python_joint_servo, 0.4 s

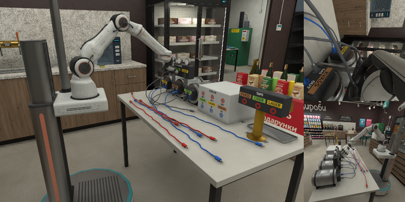R joints -17 40 87 -79 -37 13, 805 342 1028, 76 14 -63, -17 98 0, 2, tips 25 49 155, 26 80 157, 9 65 89, -14 61 79, -32 59 72. Torso joints 591. Base. Camera 108 -1267 1362, 27 91 -32, 96 -29 -1
arm.servo_j([-0.293, 0.702, 1.510, -1.386, -0.644, 0.235])
arm.gripper.move(0.002)
arm.move_thumb(0.025, 0.049, 0.155)
arm.move_index(0.026, 0.080, 0.157)
arm.move_middle(0.009, 0.065, 0.089)
arm.move_ring(-0.014, 0.061, 0.079)
arm.move_little(-0.032, 0.059, 0.072)
torso.move(0.591)
base.move(0.000, 0.000, 0.000)

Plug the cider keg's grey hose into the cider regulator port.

arm.servo_j([-0.297, 0.729, 1.459, -1.414, -0.626, 0.271])
arm.gripper.move(0.000)
arm.move_thumb(0.029, 0.080, 0.138)
arm.move_index(0.032, 0.052, 0.138)
arm.move_middle(0.009, 0.064, 0.088)
arm.move_little(-0.031, 0.059, 0.072)
